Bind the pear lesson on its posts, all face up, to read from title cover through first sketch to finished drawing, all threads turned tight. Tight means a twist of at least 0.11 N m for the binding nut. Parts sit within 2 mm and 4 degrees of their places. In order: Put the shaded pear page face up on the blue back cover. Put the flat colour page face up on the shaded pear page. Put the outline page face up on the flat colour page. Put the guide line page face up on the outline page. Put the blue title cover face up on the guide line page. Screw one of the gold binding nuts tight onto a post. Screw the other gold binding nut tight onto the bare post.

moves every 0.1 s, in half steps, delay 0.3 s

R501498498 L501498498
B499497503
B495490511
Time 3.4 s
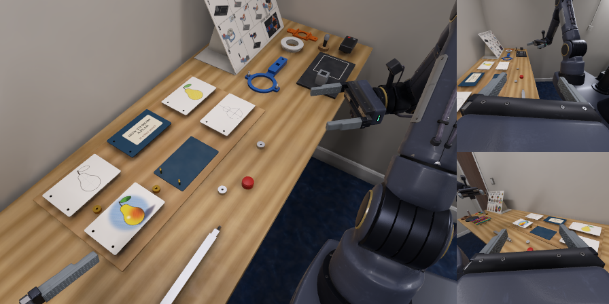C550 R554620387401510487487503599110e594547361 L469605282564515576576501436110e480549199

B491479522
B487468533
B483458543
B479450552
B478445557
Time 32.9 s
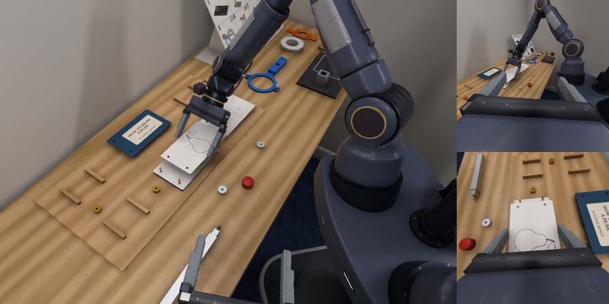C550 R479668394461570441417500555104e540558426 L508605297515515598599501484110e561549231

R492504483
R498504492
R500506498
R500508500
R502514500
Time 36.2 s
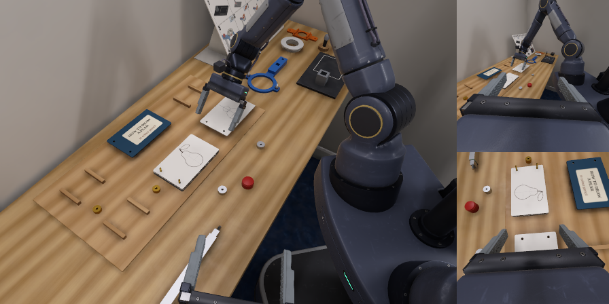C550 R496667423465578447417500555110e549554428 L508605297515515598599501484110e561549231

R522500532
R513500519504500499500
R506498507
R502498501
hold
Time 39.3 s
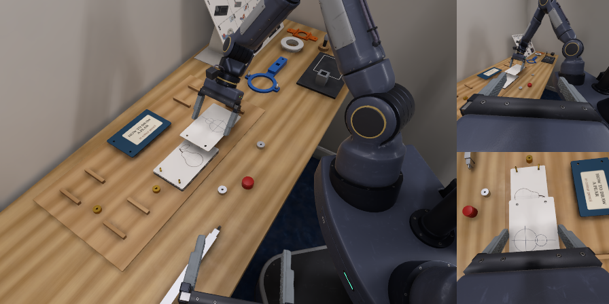C550 R487667409468581451416500554104e544552423 L508605297515515598599501484110e561549231

R480504460
R487502472
R494500485
hold
hold
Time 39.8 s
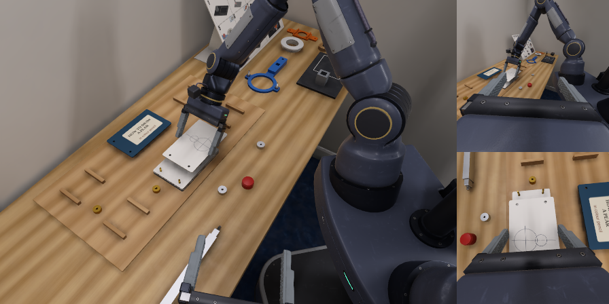C550 R479668395468581451416500555104e539553419 L508605297515515598599501484110e561549231

hold
R490498484
R480498470
R479500466
R486502475
R492504483
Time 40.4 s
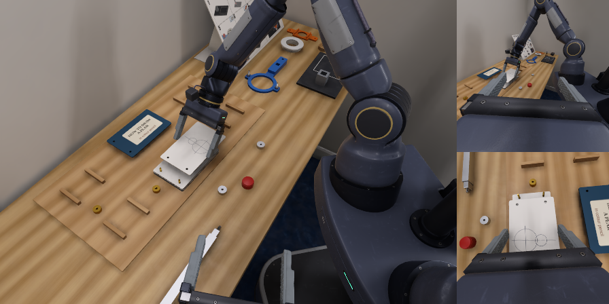C550 R477668392468581450416500555104e537554418 L508605297515515598599501484110e561549231

R498506492
R501506496
R501508498
R502512500
R502514501
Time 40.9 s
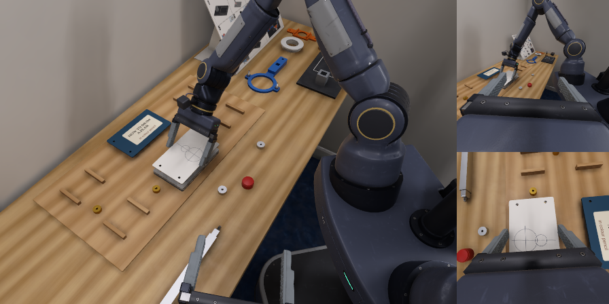C550 R474669387468581451416500555104e534555417 L508605297515515598599501484110e561549231

R502512501
R502508500
R502504500
hold
hold
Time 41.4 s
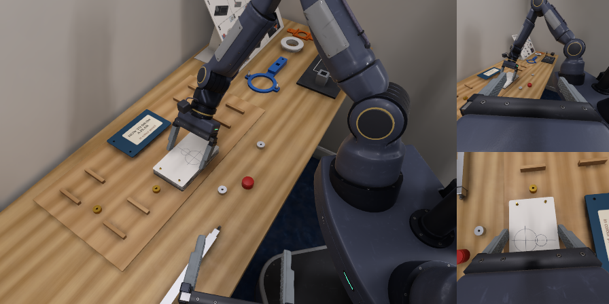C550 R474673387468581450416500555104e533558419 L508605297515515598599501484110e561549231

hold
R502498500500500500510
hold
hold
hold
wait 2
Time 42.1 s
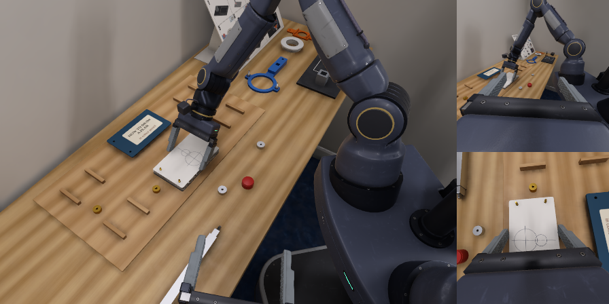C550 R474673387468581451416500555110e532558419 L508605297515515598599501484110e561549231

R502492500
R502478500
R493468506499500502500
R479464513497500503500
R456472529495500503500
R434486541
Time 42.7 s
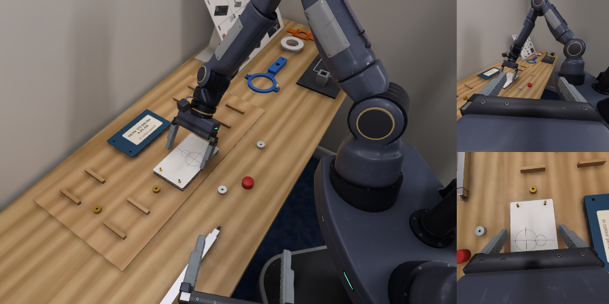C550 R474670387467580450416500555110e534556417 L508605297515515598599501484110e561549231

R422498552497500503500
R418502553497500503500
R419502555
R420500551497500503500
R428500549
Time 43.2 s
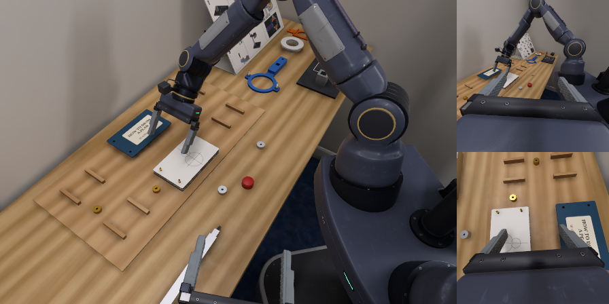C550 R456667399466578447416500555110e528562418 L508605297515515598599501484110e561549231

R440502541497502503500
R456500529
R470498520497502503500
R482496511
hold
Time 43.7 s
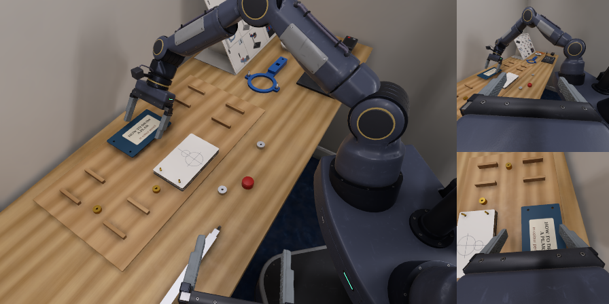C550 R439667410465576445416501555110e519577419 L508605297515515598599501484110e561549231

R500498500500500502500
hold
hold
R504510499
R504520499
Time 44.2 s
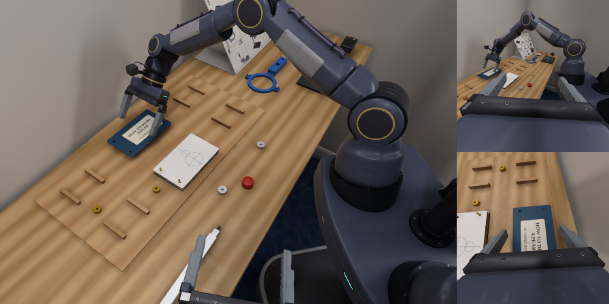C550 R436667412464575445417500555110e518579419 L508605297515515598599501484110e561549231

R502526500
R500520500
R502516500
R502508500
hold
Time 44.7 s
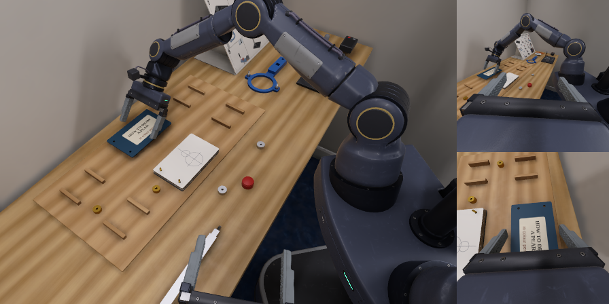C550 R436672412464575444416500555110e517582420 L508605297515515598599501484110e561549231

hold
R502498500500500500486
hold
hold
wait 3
R501496498
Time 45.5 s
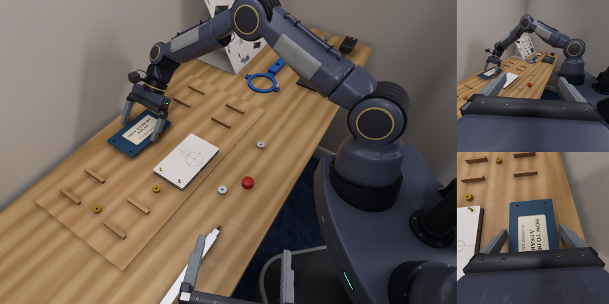C550 R436673412464575444417500555106e517583420 L508605297515515598599501484110e561549231

R503484497
R505472497500500502490
R523464492
R543468483
R568476473
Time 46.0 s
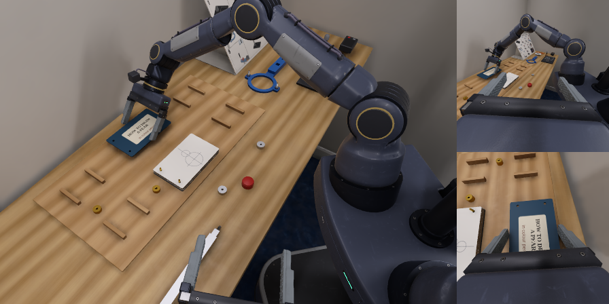C550 R437671412463575445417500555104e517581420 L508605297515515598599501484110e561549231

R584490465
R593496461
R595498460500498498500
R595498460e548458511
R591498461
